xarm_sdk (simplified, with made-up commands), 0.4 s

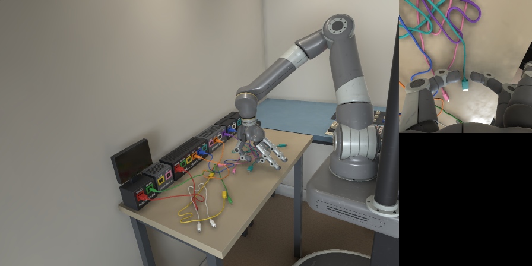R 444 5 19, -5 0 -100, -99 -10 5, 20, tips 0 -23 157, 30 125 157, 0 20 160, -30 119 162. Base. Camera -143 940 653, 63 -67 -40, -76 -64 -13
arm.set_servo_cartesian([443.8, 4.6, 19.4, 176.9, 0.2, -84.2])
arm.set_gripper_position(109)
arm.move_thumb(0.0, -22.6, 157.5)
arm.move_index(30.3, 124.8, 156.8)
arm.move_middle(0.0, 20.2, 159.8)
arm.move_ring(-30.3, 118.5, 162.4)
base.move(0.0, 0.0, 0.0)

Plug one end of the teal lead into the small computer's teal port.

arm.set_servo_cartesian([443.4, 5.0, 4.6, 177.0, 0.2, -84.4])
arm.set_gripper_position(98)
arm.move_thumb(0.0, -22.4, 157.5)
arm.move_index(30.3, 125.0, 156.7)
arm.move_middle(0.0, 19.2, 159.8)
arm.move_ring(-30.3, 124.5, 156.4)
base.move(0.1, 0.0, 0.0)
